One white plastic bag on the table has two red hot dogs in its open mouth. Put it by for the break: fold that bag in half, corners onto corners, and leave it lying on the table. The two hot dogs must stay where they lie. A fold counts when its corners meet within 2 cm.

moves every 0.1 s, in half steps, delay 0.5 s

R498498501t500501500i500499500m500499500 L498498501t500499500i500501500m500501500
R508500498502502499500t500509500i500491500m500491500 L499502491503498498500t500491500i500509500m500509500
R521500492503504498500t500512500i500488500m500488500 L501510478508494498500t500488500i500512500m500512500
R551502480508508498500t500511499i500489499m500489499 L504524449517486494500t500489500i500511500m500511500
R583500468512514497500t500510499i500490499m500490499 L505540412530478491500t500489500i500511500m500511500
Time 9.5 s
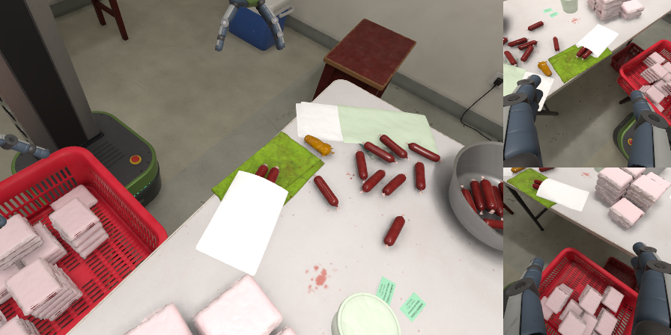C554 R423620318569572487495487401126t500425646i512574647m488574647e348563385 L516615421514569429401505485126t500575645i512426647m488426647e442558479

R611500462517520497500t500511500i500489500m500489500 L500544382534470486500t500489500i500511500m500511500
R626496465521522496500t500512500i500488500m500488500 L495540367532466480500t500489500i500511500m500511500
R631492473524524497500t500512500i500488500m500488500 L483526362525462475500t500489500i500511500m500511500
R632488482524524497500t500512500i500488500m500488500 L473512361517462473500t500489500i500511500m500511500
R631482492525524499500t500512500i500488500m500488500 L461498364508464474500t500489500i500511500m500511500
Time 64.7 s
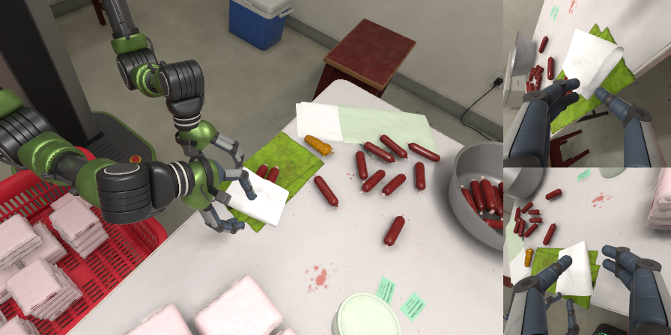C554 R516641324569572499457541419044t500469646i512530647m488530647e403638356 L511659358574559467434573484022t500520646i512481647m488481646e440657441

hold
hold
R498498501
hold
hold
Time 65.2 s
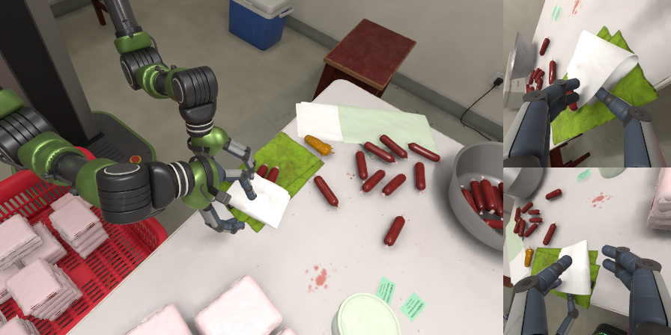C554 R516641324569572499457541419044t500469646i512530647m488530647e403638356 L517659355573559467434573484022t500520646i512481647m488481646e443654438

L497494502t500495500i500505500m500505500
L497490502
L497486502t500495500i500505500m500505500
L498488501t500495500i500505500m500505500
L498492501t500495500i500505500m500505500
Lt500495500i500505500m500505500
Lt500494500i500505500m500505500
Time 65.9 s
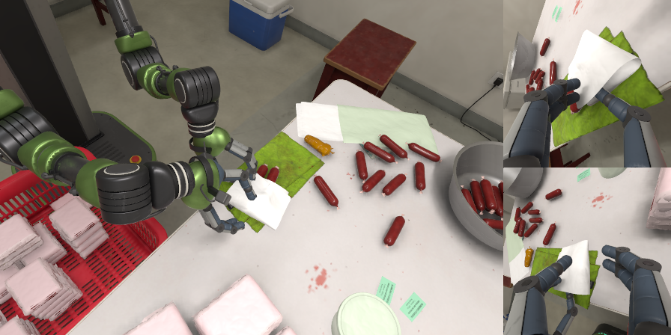C554 R516641324569572499457541419044t500469646i512530647m488530647e403638356 L518658355573559467434573484017t500518646i512483647m488483647e444654438

Lt500494500i500505500m500505500
L498500501t500494500i500505500m500505500
L497502502t500494500i500505500m500505500
L490504504i500506500m500506500
L485506507t500495498i500504498m500504498
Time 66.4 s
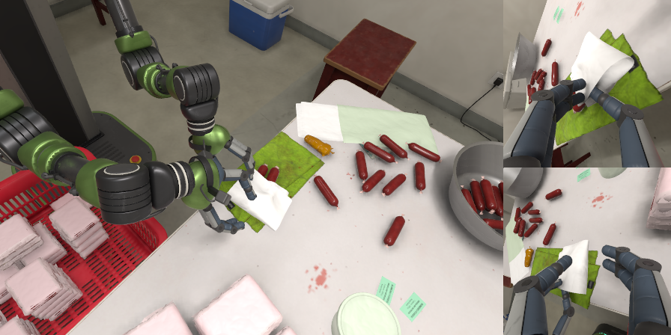C554 R516641324569572499457541419044t500469646i512530647m488530647e403638356 L518657355573559467434573484002t500510646i512490647m488491647e444653437

L480506505t500491496i500508497m500508497
L478506506t500487494i500510495m500510495
L480504505t500487494
L483502503
L489500502m500510496
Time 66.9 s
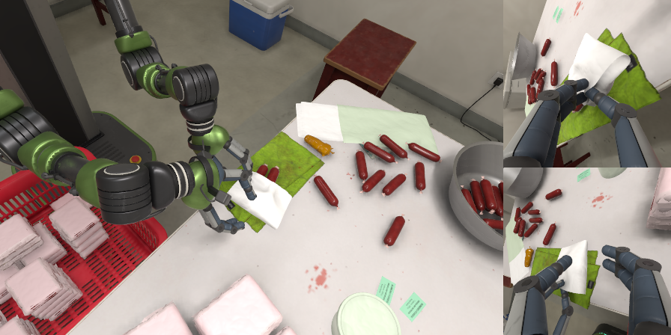C554 R516641324569572499457541419044t500469646i512530647m488530647e403638356 L517657355573559467434573484000t500506647i512494648m488494648e444654437

Li500511495
hold
hold
Lt500490495i500509496m500508496
L498496501t500500497i500500498m500499498
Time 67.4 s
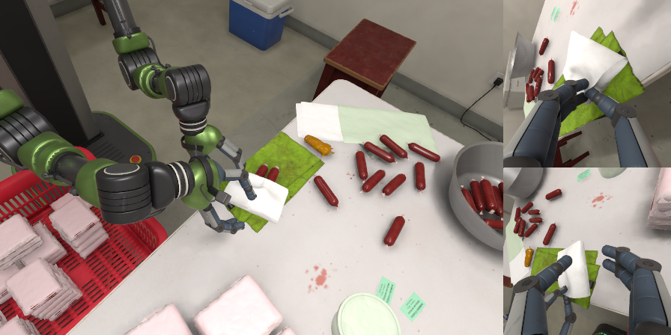C554 R516641324569572499457541419044t500469646i512530647m488530647e403638356 L513659356573559467434573484000t500505647i512494648m488495648e442656439

Lt500511499i500490499m500489499
Lt500514499i500487499m500486499
Lt500513500i500488500m500488500
hold
L499498503
Li500499500
hold
L497496502
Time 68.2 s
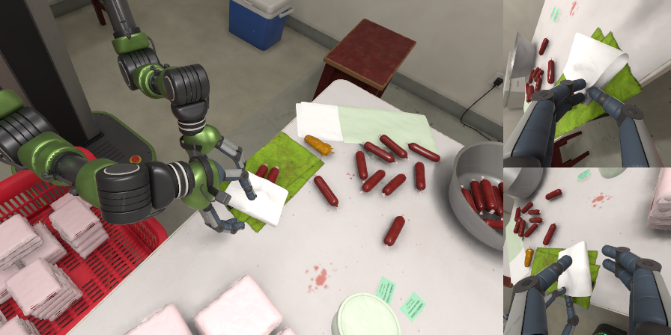C554 R516641324569572499457541419044t500469646i512530647m488530647e403638356 L513659356573559467434573484009t500514646i512487647m488487646e441656439

L492496502
L484498505
L472494512
L455488523
L445474534497498502500
L446458542488492507500
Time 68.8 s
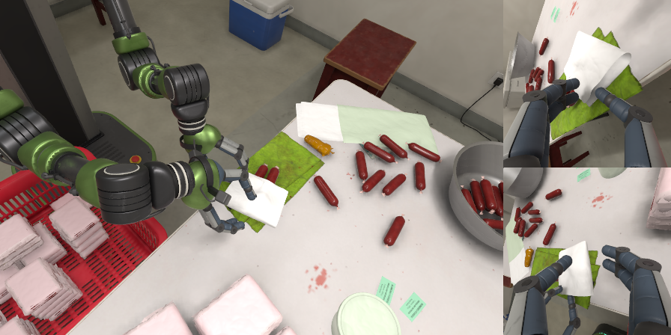C554 R516641324569572499457541419044t500469646i512530647m488530647e403638356 L513658356573559467434573484023t500521645i512481647m488481646e441656439

L457448548480488513500
L471446548471482518500
L487448548466478521500
L501450547464476522500
L508458540467480518500
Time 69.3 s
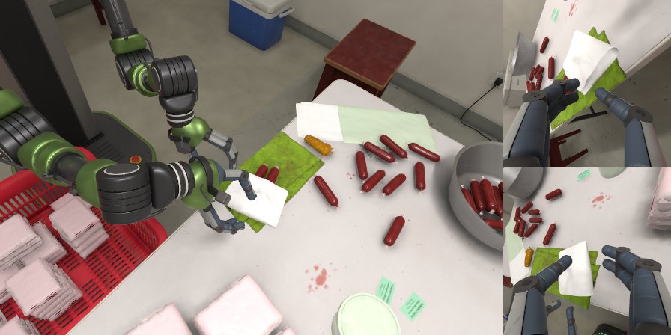C554 R516641324569572499457541419044t500469646i512530647m488530647e403638356 L505656360573559466433573483023t500521645i512481647m488481646e438658441

L509470530475484513500
L506480517485490509500
L502490508493496504500
L499494503
hold
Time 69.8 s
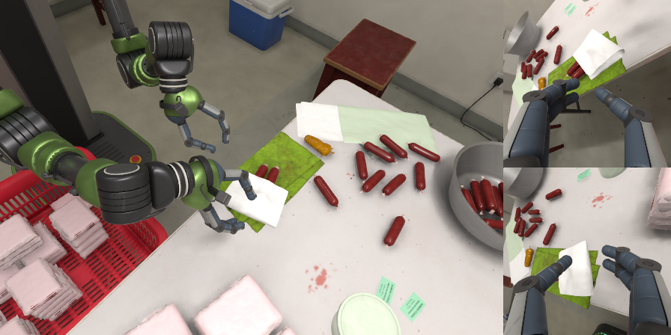C554 R516641324569572499457541419044t500469646i512530647m488530647e403638356 L501645370570561463429556458023t500521645i512481647m488481646e437661447

hold
L502498503497498502500
L506496506493494507500
L516492511485490514500
L521490515478486521500
L525488518474482526500
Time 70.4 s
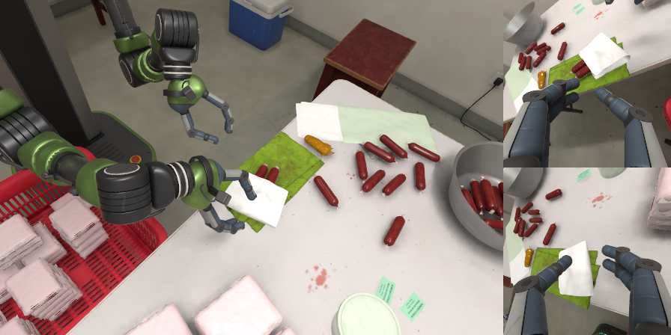C554 R516641324569572499457541419044t500469646i512530647m488530647e403638356 L502641372569561461429548449023t500521645i512481647m488481646e439662449

L528488518472480527500
L528488518472480527500
L528488518471482525500
L528488518471482525500
L528488518471482525500
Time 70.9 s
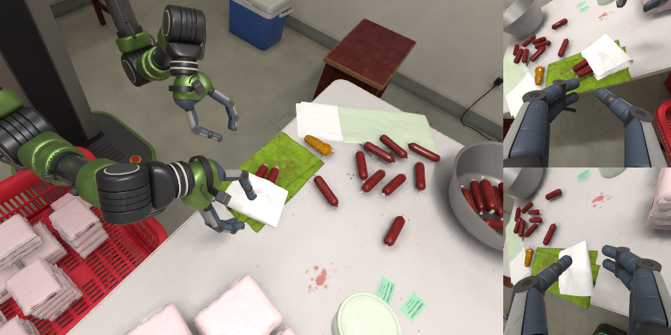C554 R516641324569572499457541419044t500469646i512530647m488530647e403638356 L504640374566563460428537441023t500521645i512481647m488481646e440662450

L528488518472480527500
L526488519472480527500
L526488519472482527500
L526490519472482527500
L528490518471482525500
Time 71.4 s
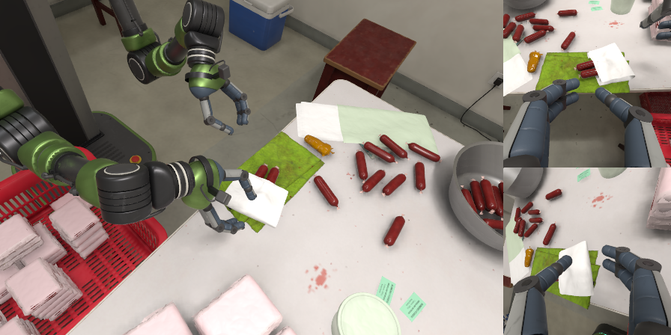C554 R516641324569572499457541419044t500469646i512530647m488530647e403638356 L510638378559567455433508426023t500521645i512481647m488481646e444662455

L525490518472482524500
L521490515478484518500
L513492510485490514500
L506496506493494507500
hold
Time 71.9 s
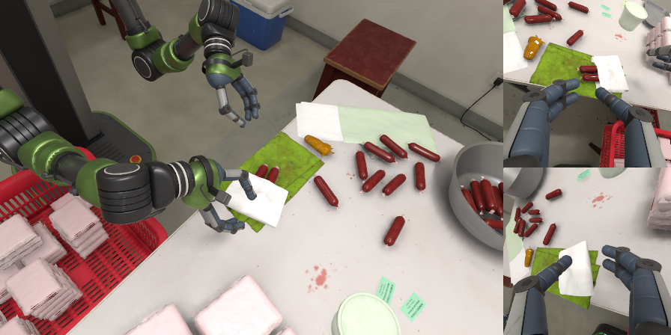C554 R516641324569572499457541419044t500469646i512530647m488530647e403638356 L516636381552568448446479418023t500521645i512481647m488481646e446662459

hold
hold
hold
hold
hold
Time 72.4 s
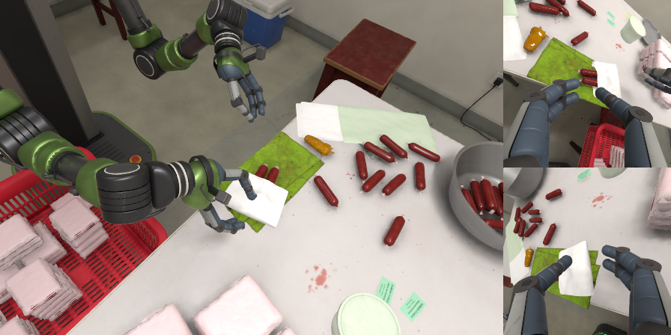C554 R516641324569572499457541419044t500469646i512530647m488530647e403638356 L520635384549567444457463418023t500521645i512481647m488481646e447663462

hold
hold
hold
hold
hold
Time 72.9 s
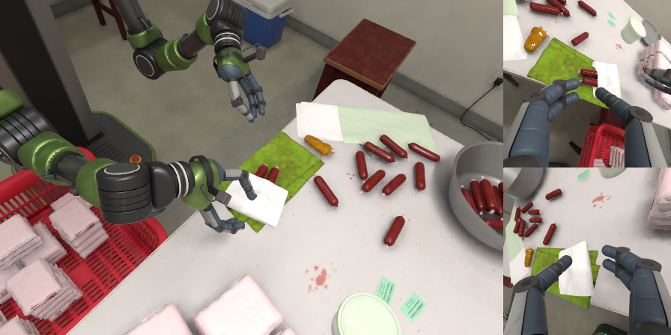C554 R516641324569572499457541419044t500469646i512530647m488530647e403638356 L520635384549567444457463418023t500521645i512481647m488481646e447663462

hold
hold
hold
hold
hold
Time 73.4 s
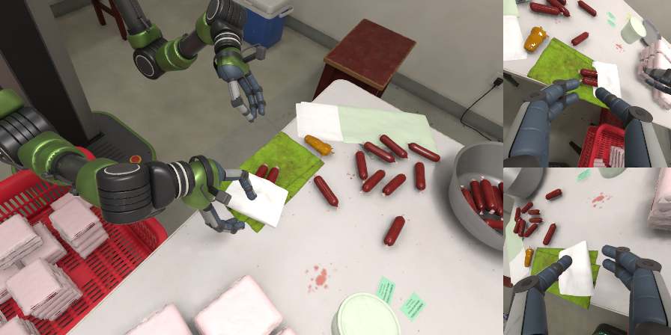C554 R516641324569572499457541419044t500469646i512530647m488530647e403638356 L520635384549567444457463418023t500521645i512481647m488481646e447663462

done
